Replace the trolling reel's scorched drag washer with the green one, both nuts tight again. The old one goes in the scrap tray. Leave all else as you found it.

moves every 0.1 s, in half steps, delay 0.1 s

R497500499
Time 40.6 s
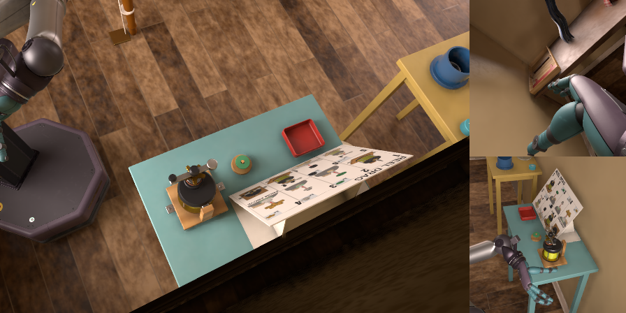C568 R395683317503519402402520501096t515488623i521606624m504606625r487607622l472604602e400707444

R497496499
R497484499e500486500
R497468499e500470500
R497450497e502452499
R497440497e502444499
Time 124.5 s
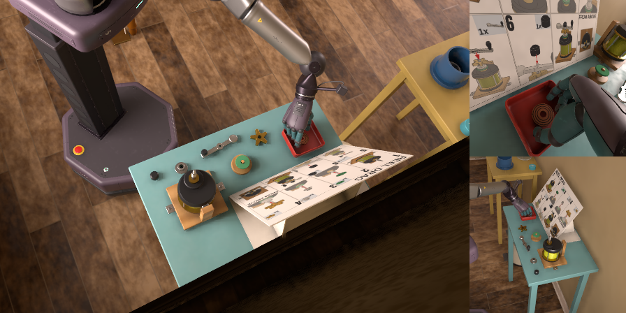C568 R587765374530594483450500414036t515512624i515582625m506543574r490541566l479539560e510687450

R421432469490512485500e477478584
R387452454486516482500e467490590
R371470446484518481500e470490576
R362486440484520481500e471492563
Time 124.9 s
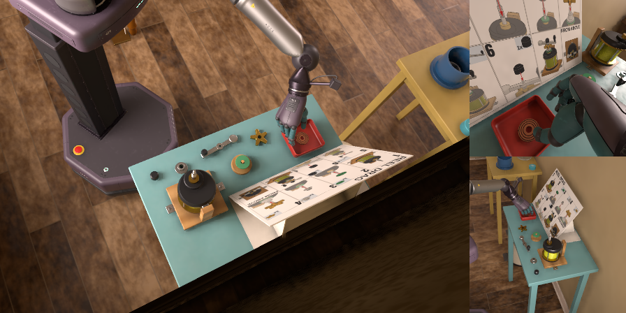C568 R576755369536590476444500417036t515512624i515582625m506543574r490541566l479539560e506684464

R360496439484520481500
R361500441484520481500
R366502443484518481500
R381508448486516482500e485510521
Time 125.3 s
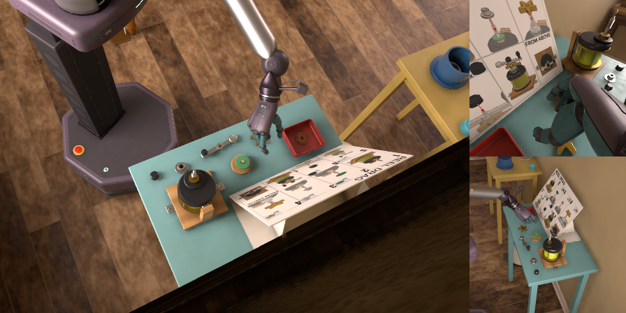C568 R554754360542583464436499423036t515512624i515582625m506543574r490541566l479539560e502684471

R399514456487514484500e493506509
R433512473491510488500e495508504
Re497504503
R485502495
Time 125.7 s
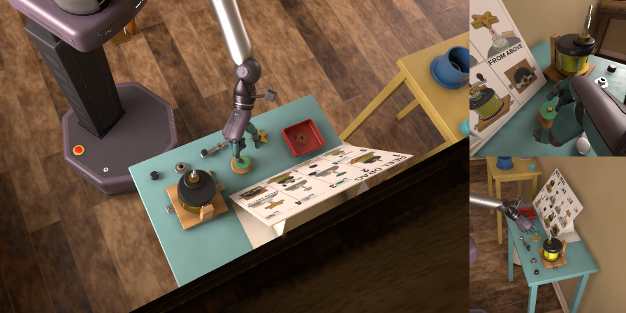C568 R540756353546577456431500428036t515512624i515582625m506543574r490541566l479539560e501684472

hold
hold
hold
hold
Re504490499
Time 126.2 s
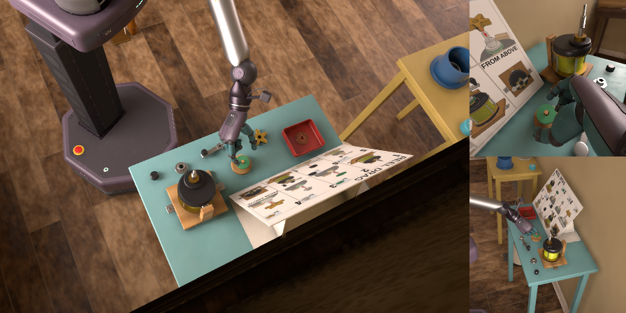C568 R539756353546576455430500428036t515512624i515582625m506543574r490541566l479539560e501685472

Re509480494
R497498499e513472490
R493504492e513478489
R488512485
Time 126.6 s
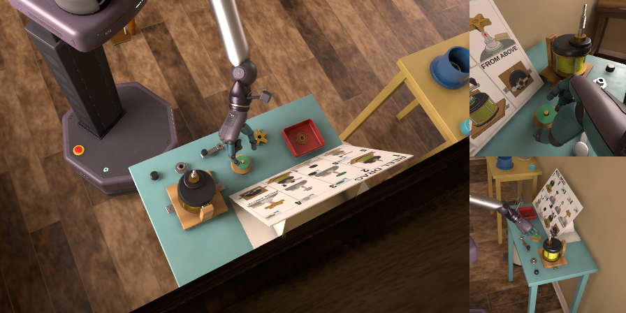C568 R539756352546576455430500428036t515512624i515582625m506543574r490541566l479539560e502681471

R485522484
R489530487
R491534493
R495534498
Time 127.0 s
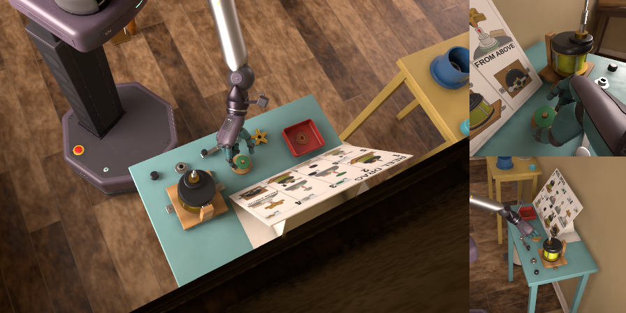C568 R537760350546576455430500428036t515512624i515582625m506543574r490541566l479539560e503683469

R497524499e500514494
R497514499
hold
Rt500504500i500496500
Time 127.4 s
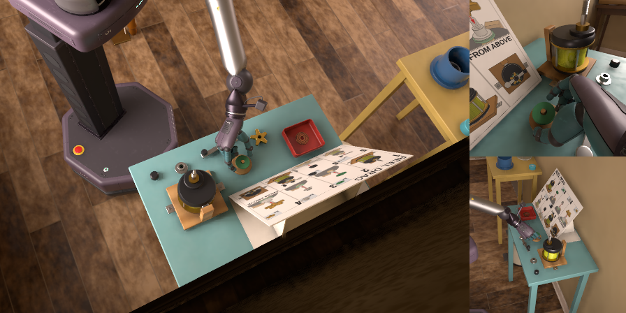C568 R537764350546576455430500428036t515512624i515582625m506543574r490541566l479539560e503685468

Rt500512500i500488500
Ri500488500
Rt500504500i501496500m500500499r500500499l500500499
Rt500508499i501492499m500500497r500500497l500500498
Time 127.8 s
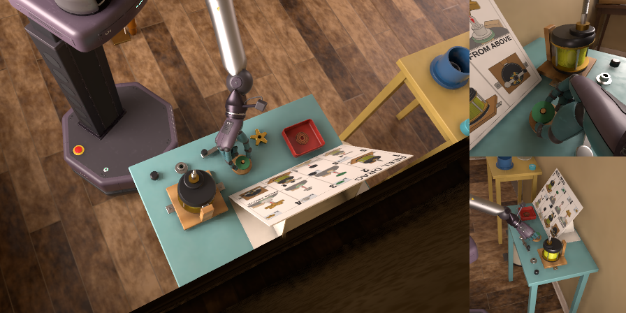C568 R537764350546576455430500428024t515519624i515574626m506543574r490541566l479539560e503685468

Rt501514497i502486497l501500497
Rt501515497i501485497m500500497r500500497
Rt502518496i502483496m500500497r500500497l501501497
Rm500500497r500500497
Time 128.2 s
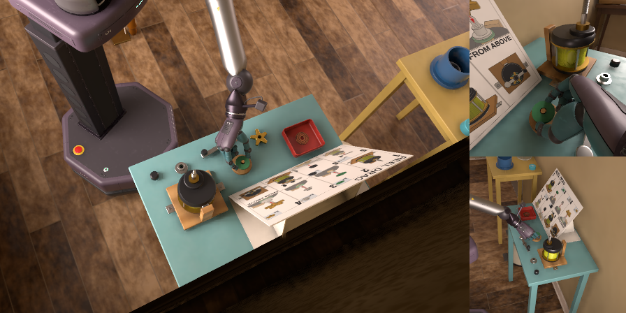C568 R537764350546576455430500428022t515521624i515573625m506543570r490540563l479539557e503685468

Ri502483496m500500497r500500497l500500498
Rm500500497r500500497l500500498
Rm500500497l500500498
Rm500500497r500501497l500501498
hold
R497482499m500501498l500501498
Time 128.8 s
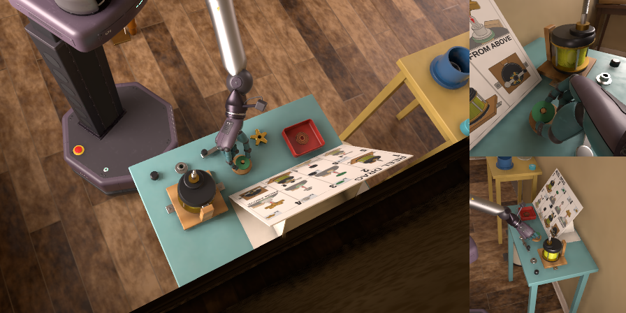C568 R537764350546576455430500428022t515521624i516573625m506544565r490541558l479540553e503685468

R496460500m500501498r499501498
R491430495500504500500
R481406490500506500500
R469390480500508500500r500501499l500501500
